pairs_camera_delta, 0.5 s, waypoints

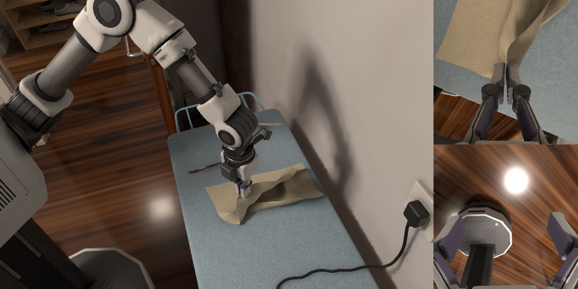R -144 614 555, 11 67 74, -51 68 -53, 96. L 64 110 891, 11 67 73, 71 46 -53, 2. Camera 1701, -11 -67 -74

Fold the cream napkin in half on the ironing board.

R: position x=+0 y=+0 z=+0 rotation rx=-0.1 ry=+0.1 rz=-0.1 | L: position x=-54 y=-8 z=+52 rotation rx=-0.9 ry=-7.2 rz=-7.0 grip=+2
